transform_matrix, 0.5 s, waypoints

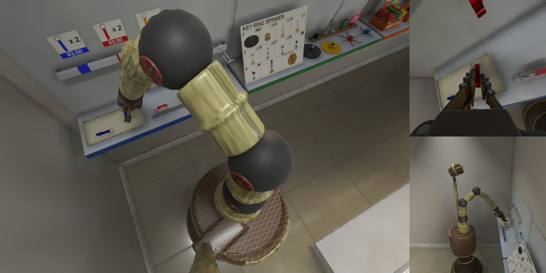R 661 124 95, 53 10 -84, -47 -79 -39, 11. Base. Camera 25 154 825, 36 -28 -89, -61 -79 0
matrix: 0.705 -0.472 0.529 0.661 -0.604 -0.791 0.099 0.124 0.372 -0.389 -0.843 0.095; gripper: 0.011
base: 0.000 0.000 0.000

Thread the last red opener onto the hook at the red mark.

matrix: 0.406 -0.486 0.774 0.650 -0.857 -0.497 0.138 0.123 0.317 -0.719 -0.619 0.126; gripper: 0.000
